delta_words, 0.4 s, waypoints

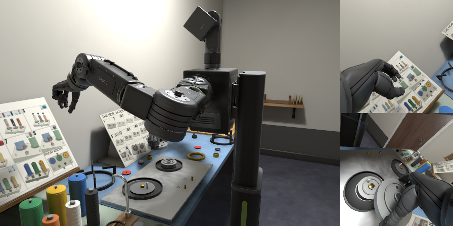R -59 440 1247, 0 100 -2, -16 -2 -99, 81, tips 13 -18 100, 18 94 102, 3 94 104, -11 91 102, -24 87 86. L -331 155 806, -28 94 20, 76 35 -55, 22, tips 13 -22 104, 20 -56 105, 5 -56 105, -8 -34 55, -18 -33 50. Base. Camera 555, 0 21 98, 100 0 0

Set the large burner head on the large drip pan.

R left 21 up 3 near 107 tipnear 1 ccw 19t498506502i499493503m500494501r501496501 L right 0 tipaway 0 close 1t500500500m500500499r500500500l500500500 B500500500
